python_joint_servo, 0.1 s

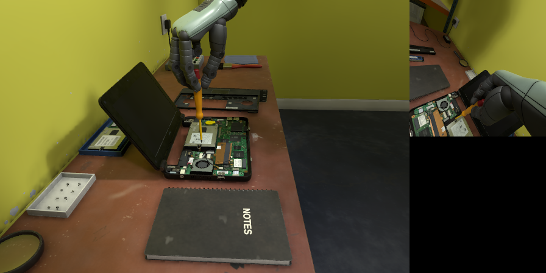R joints -53 10 87 37 -80 -69, 270 470 171, -2 6 -100, -50 86 7, 4, tips 19 45 148, 31 65 149, 8 70 150, -14 52 67. Torso joints 818. Camera -289 379 359, 86 13 -49, 13 -99 -4
arm.servo_j([-0.921, 0.174, 1.517, 0.653, -1.402, -1.200])
arm.gripper.move(0.004)
arm.move_thumb(0.019, 0.045, 0.148)
arm.move_index(0.031, 0.065, 0.149)
arm.move_middle(0.008, 0.070, 0.150)
arm.move_ring(-0.014, 0.052, 0.067)
torso.move(0.818)

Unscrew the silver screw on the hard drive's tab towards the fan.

arm.servo_j([-0.954, 0.090, 1.617, 0.560, -1.246, -0.955])
arm.gripper.move(0.000)
arm.move_thumb(0.019, 0.061, 0.142)
arm.move_index(0.029, 0.058, 0.146)
arm.move_middle(0.008, 0.059, 0.145)
arm.move_ring(-0.014, 0.051, 0.068)
